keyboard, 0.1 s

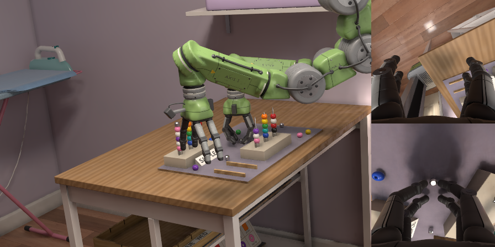R 119 645 2051, 0 100 0, 96 0 -28, 18, tips 19 -17 146, 18 17 146, -18 17 146, -18 -17 147. L -14 519 1580, 1 100 0, -43 0 90, 126, tips 18 74 147, 18 -74 147, -18 -74 147, -18 74 147. Base. Camera 676, -3 27 96, 99 11 0

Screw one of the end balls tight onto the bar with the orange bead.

R> f2 x6 thumb 0 5 -1 index 0 -6 -2 middle 0 -6 -2 ring 0 7 -2
